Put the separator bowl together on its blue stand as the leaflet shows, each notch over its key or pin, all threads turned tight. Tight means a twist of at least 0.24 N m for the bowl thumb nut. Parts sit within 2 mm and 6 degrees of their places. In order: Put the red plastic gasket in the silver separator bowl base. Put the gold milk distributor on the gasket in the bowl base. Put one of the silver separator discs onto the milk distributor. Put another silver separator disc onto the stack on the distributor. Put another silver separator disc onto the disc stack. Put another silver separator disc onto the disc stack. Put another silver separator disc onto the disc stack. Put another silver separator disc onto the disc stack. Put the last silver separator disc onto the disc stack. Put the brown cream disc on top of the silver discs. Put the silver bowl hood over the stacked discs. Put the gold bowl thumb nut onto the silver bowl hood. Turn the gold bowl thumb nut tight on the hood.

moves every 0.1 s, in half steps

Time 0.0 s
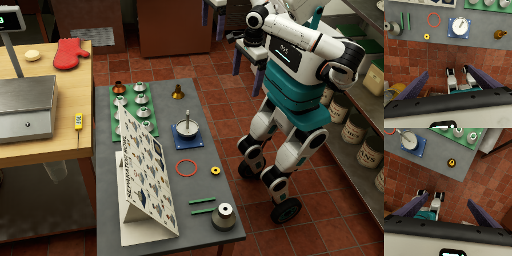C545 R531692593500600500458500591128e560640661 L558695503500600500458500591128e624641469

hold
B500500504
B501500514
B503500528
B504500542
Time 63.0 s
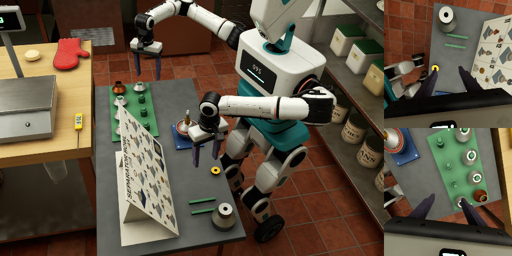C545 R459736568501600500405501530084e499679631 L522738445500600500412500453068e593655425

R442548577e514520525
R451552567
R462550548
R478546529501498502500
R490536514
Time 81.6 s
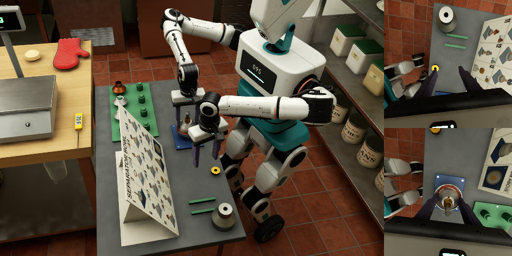C545 R506753507500600500402500481067e487673578 L522738445500600499412500453068e593655425

hold
hold
R500500500500500500517
hold
hold
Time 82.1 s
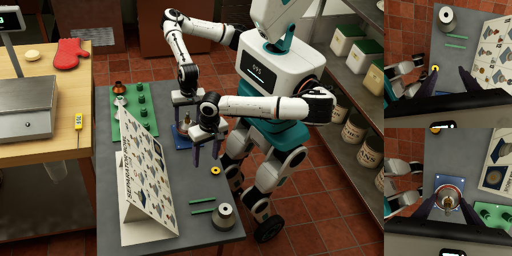C545 R506753507500600500402500481084e487673578 L522738445500600499412500453068e592655425

hold
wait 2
R500494500
R500484500
R500466500
R500446500e509470506
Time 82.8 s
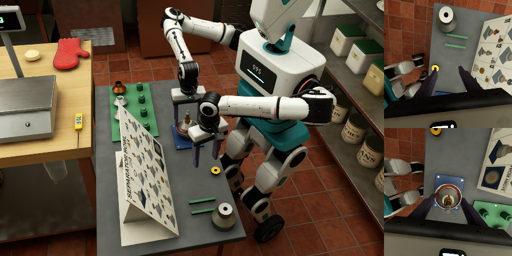C545 R506749507500600500402500481084e488671579 L522738445500600499412500453068e592655425

R498428499e512462508
R496414501e514462508
R477420508
R447440521
R422466529
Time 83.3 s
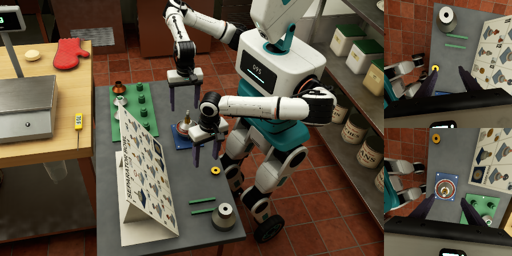C545 R500729508500600500402500481084e490663583 L522738445500600500412500453068e593655425

R410490534
R408504535e494514529
R408510533e496512524
R408514533
R408520533499502502500
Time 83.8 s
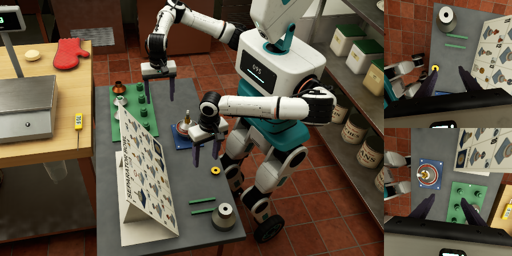C545 R475729518501600500402501481084e488668591 L522738445500600499412500453068e593655425

R409524531
R411526532
R411528532
R413534530e494514490
R416540529e493518486
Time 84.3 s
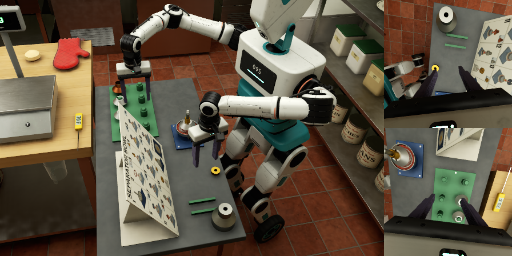C545 R450737526501600500402501482084e486674591 L522738445500600499412500453068e593655425

R418544528e493526481
R427548524
R443548518
R464544511
R482536504
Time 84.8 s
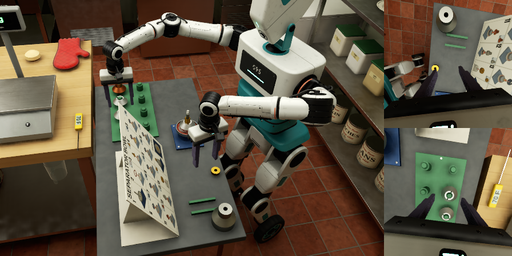C545 R433749533501600500402501481084e485682586 L522738445500600499412500453068e593655425

R494526500
R498516499
R500510500500502500500
R500506500
hold
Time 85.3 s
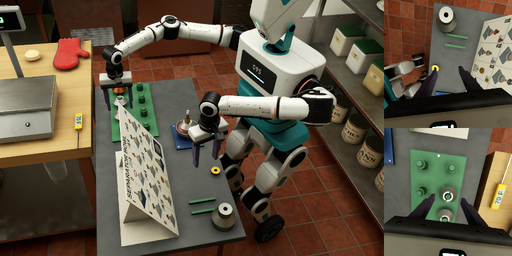C545 R432754533501600500402501482084e484684586 L522738445500600499412500453068e593655425

hold
hold
R501512498
R501524496
R501528496
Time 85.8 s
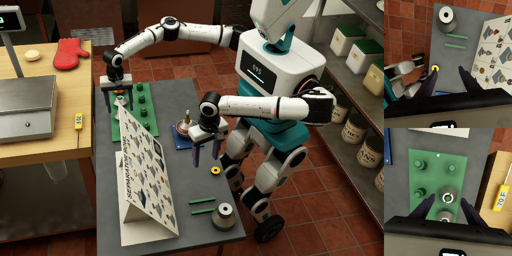C545 R432757532500600500402500482084e484685586 L522738445500600499412500453068e593655425

R501526498
R502526501
R500526500
R500520500
R500512500
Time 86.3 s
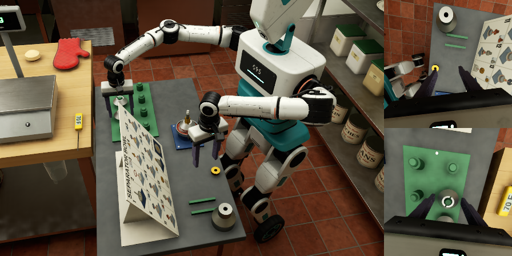C545 R432764532501600500402501482084e484689586 L522738445500600499412500453068e593655425

R500504500501500502500
hold
R500500500500500500500
R500500500500500500460
R500500500500500500460
R500500500500500500460
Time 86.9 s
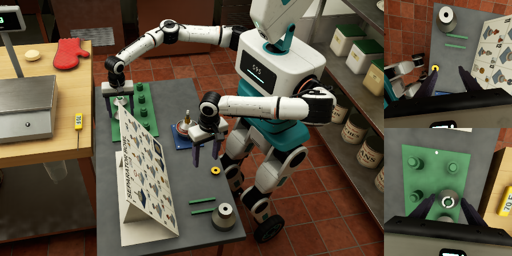C545 R432764532500600500402500482084e484689586 L522738445500600499412500453068e593655425

hold
hold
R500500500500500500460
R500500500500500500490
R500500500500500500490
R500500500500500500490
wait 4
R500488500
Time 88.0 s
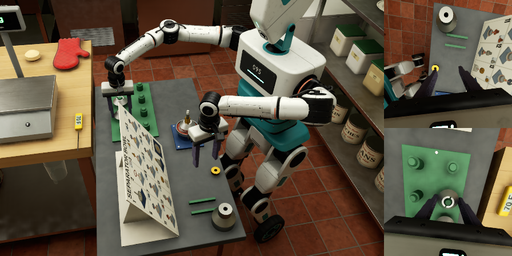C545 R432764532500600500402500482067e484689586 L522738445500600499412500453068e593655425

R500474500e502482501
R504454499500496500500e502472501
R512440495500492500500e503468503
R532434488500492500500
R557436480501492498500
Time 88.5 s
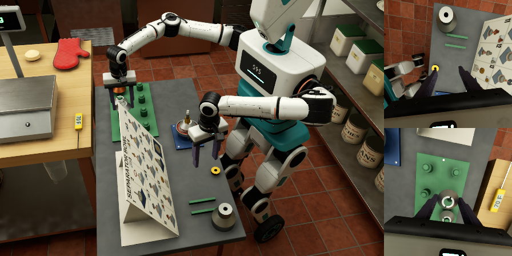C545 R437749530499600500403499477067e485682588 L522738445500600499412500453068e592655425

R573442476501492498500
R578448473501492498500
R582456472501492498500
R584462471501492498500e509470506
R587464470501492498500
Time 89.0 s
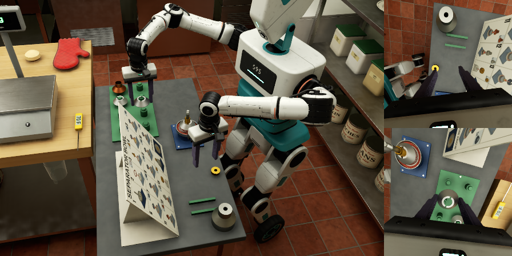C545 R459736523499600500405499470067e487674593 L522738445500600500412500453068e592655425

R587466468499492498500
R587470468499490498500
R589472470501492498500
R591476469501492498500
R589482468501492498500e509474475
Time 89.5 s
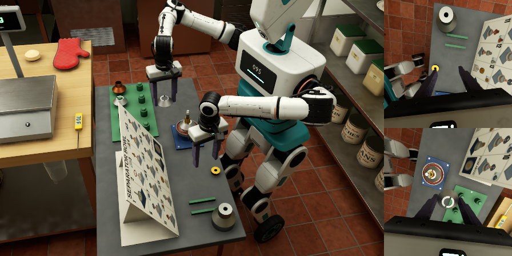C545 R484729514499600500407499462067e488668590 L522738445500600499412500453068e592655425

R589486468501492498500
R589494468501492498500
R578506471499492498500
R562518479499490498500
R536526489501490498500
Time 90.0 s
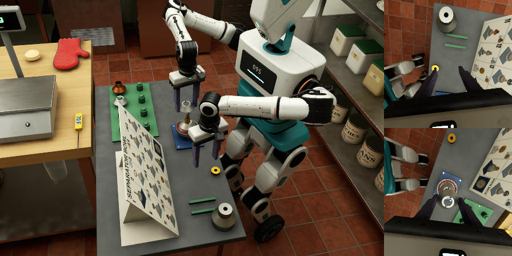C545 R505730507500600500411500454067e490664581 L522738445500600499412500453068e592655425

R514528493500492500500
R503522497500492500500
R500514500498492499500
R500508500
hold
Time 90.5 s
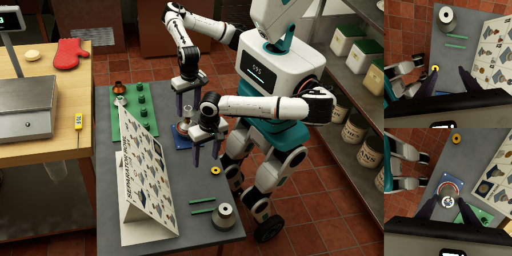C545 R506735507500600499414500450067e489667580 L522738445500600499412500453068e592655425

hold
hold
R500516500e501500498
R500530500
R500536500
R500536500
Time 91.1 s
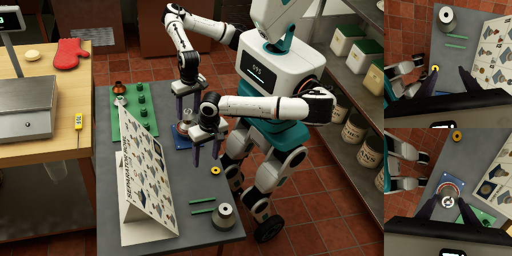C545 R506740507500600500414500449067e489668580 L522738445500600499412500453068e593655425

R500534500
R500534500
R500532500
R498528499
R500522500
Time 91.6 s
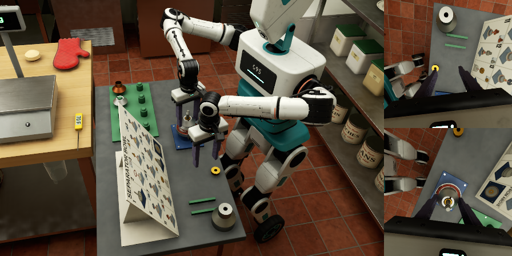C545 R506749507500600500414500450067e487673579 L522738445500600499412500453068e593655425

R500516500
R500512500
R500508500
hold
R500500500502500501500
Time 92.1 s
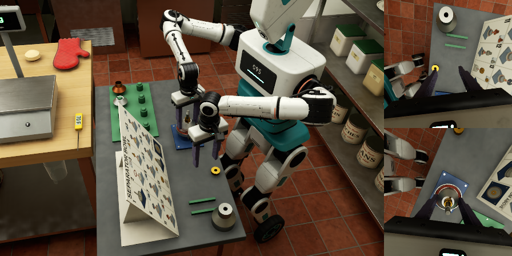C545 R506752507500600499414500450067e487674579 L522738445500600499412500453068e593655425

hold
hold
R500500500500500500517
hold
hold
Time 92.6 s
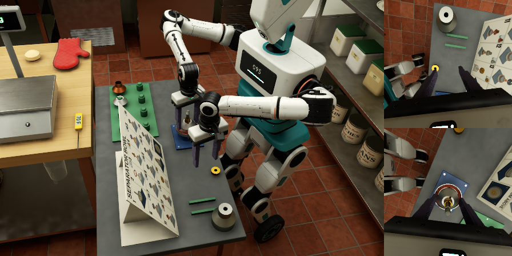C545 R506752507500600500414500450083e487674578 L522738445500600499412500453068e593655425

hold
hold
hold
R500494500e501492502
R500484500e503486503
R502466501e505482505
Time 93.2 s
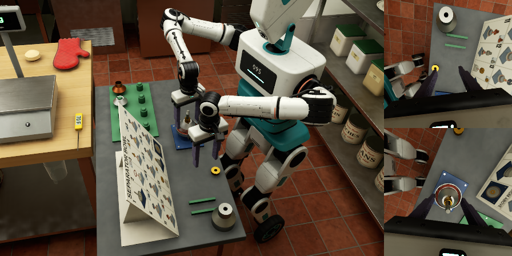C545 R506749507500600500414500450084e487673579 L522738445500600499412500453068e592655425

R500446500e507476506
R498428501e510468509
R493412504e511466511
R475418516e510470523
R447442533
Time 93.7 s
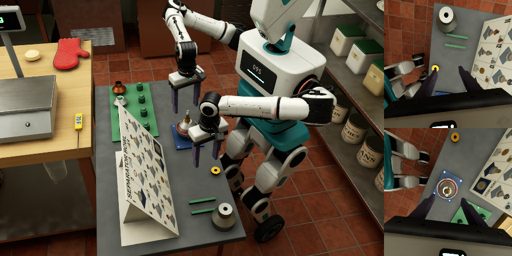C545 R502729509500600500414500449084e490665582 L522738445500600500412500453068e593655425

R425468548500502500500
R415486554
R415498554
R415504554e500514546
R415510556e502512540
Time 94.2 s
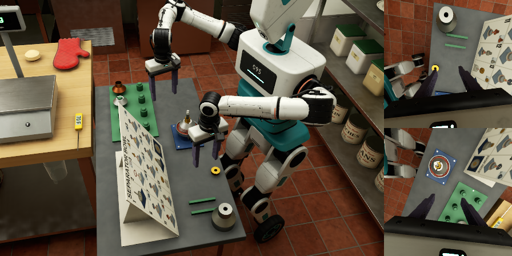C545 R479727524500600500413500450084e489668597 L522738445500600500412500453068e593655425

R413512553e499516533
R415516554e498520529
R415520554e498522524
R417524552e499520520
R417526552e497518512
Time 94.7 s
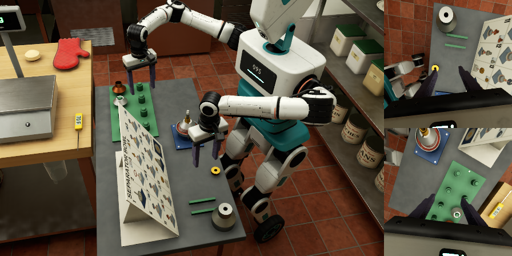C545 R455732539501600500413501450084e489674604 L522738445500600499412500453068e593655425

R417528552e498514508
R418532550
R420540549
R423546546
R433548540499502502500
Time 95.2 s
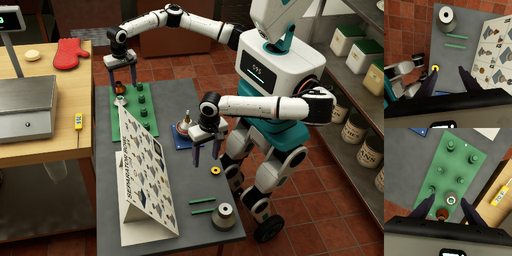C545 R433743552501600500413501450084e487679604 L522738445500600499412500453068e593655425

R448548530
R468544518
R486538507
R496528501
R498518499
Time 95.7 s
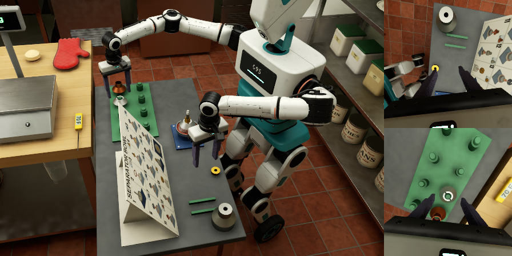C545 R427753556500600500413500451084e486685603 L522738445500600499412500453068e593655425

R500510500
R500504500
R500502500
hold
hold
hold
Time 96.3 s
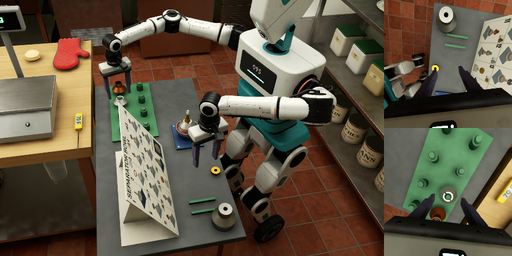C545 R427754556500600500413500451084e486686603 L522738445500600499412500453068e592655425

R501510498
R501522498e499502498
R501528498
R501526498
R502528499
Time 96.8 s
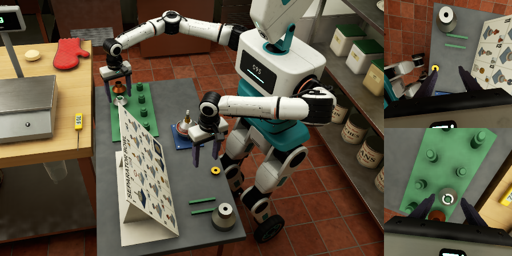C545 R427759555500600500413500451084e486687603 L522738445500600499412500453068e592655425

R502526501
R499518502
R500510500
R500506500
hold
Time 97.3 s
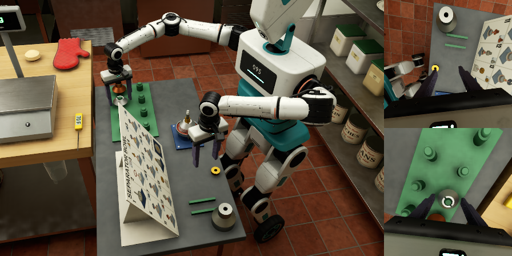C545 R427764556500600500413500451084e485689603 L522738445500600499412500453068e593655425

hold
R500500500502500501460
R500500500502500501460
R500500500500500500460
R500500500
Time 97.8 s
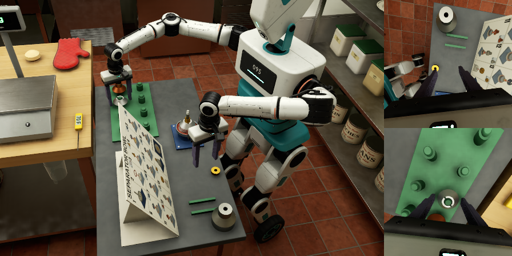C545 R427764556500600500413500451076e485689603 L522738445500600499412500453068e593655425

R500500500500500500460
R500500500500500500490
R500500500500500500490
R500500500500500500490
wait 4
R500488500
R501474498500502500500
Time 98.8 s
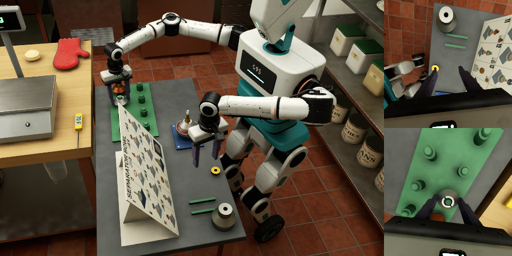C545 R427763556500600500413500451067e485689603 L522738445500600499412500453068e593655425

R503454497500510500500
R510440494501518498500
R530432481501522498500e507466506
R553432467500522500500e509460513
R567438458500522500500
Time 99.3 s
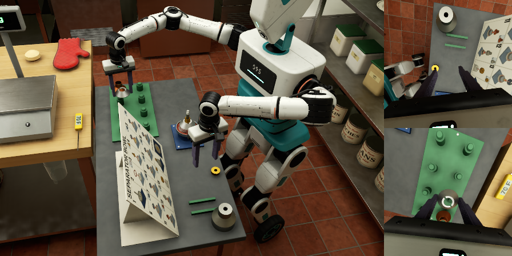C545 R434747551499600500406500466067e487681605 L521738445500600499412500453068e592655425

R575448454501524498500
R578456451501524498500
R580460449499524498500
R583462448499524498500e505474491
R583466448501524498500e504472485
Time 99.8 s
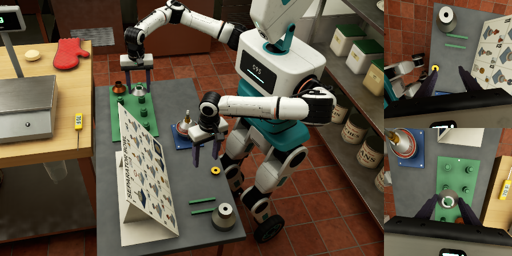C545 R455735538499600500401499488067e489674605 L522738445500600499412500453068e592655425

R583470448501524498500e502474478
R585474446499524498500e502476476
R585476446499524498500e502476469
R585478446501524498500e502476461
R585482444501524498500e503474457
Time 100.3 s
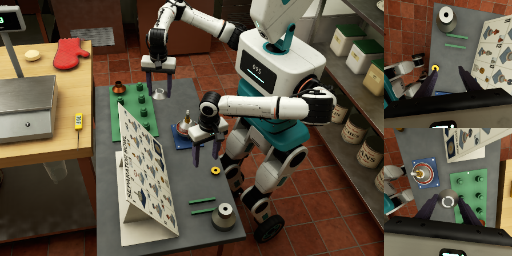C545 R479727523500600500401500511067e489667597 L522738445500600499412500453068e592655425

R585488444499524498500e506474456
R585496446499524498500
R584504448500524500500
R570516455500524500500
R553526467499524498500
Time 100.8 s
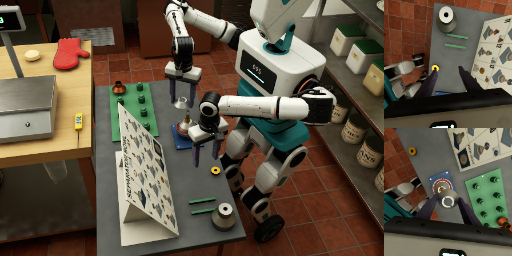C545 R501727509499600501406499534067e491661583 L522738445500600499412500453068e592655425

R530532481499524498500
R510530492498522499500e502498492
R502522499498518499500e500500500
R502512501500512500500e500502500
R500508500500506500500
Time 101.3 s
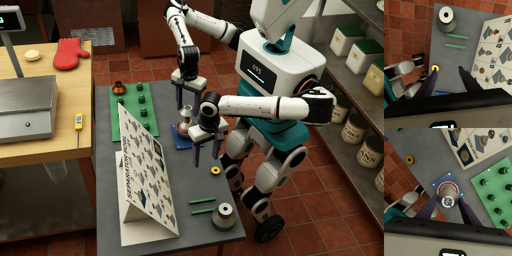C545 R506734507500600500414500551067e491662580 L522738445500600499412500453068e592655425

hold
hold
hold
R500514500
R500528500
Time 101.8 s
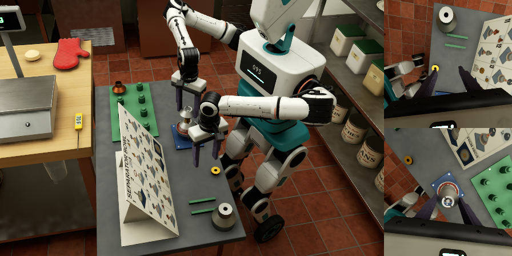C545 R506737507500600500414500551067e491662580 L522738445500600499412500453068e593655425

R499534502
R500532500
R500532500
R500532500
R500532500
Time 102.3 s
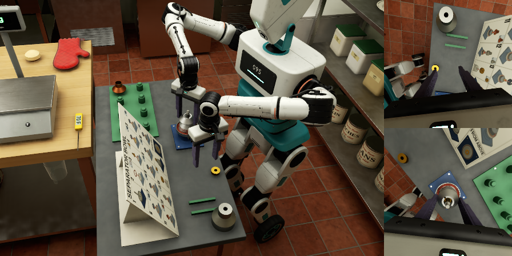C545 R506746507500600500414500551067e489667579 L522738445500600499412500453068e593655425

R500528500
R502522501
R500516500e499502498
R500512500e501498498
R500506500
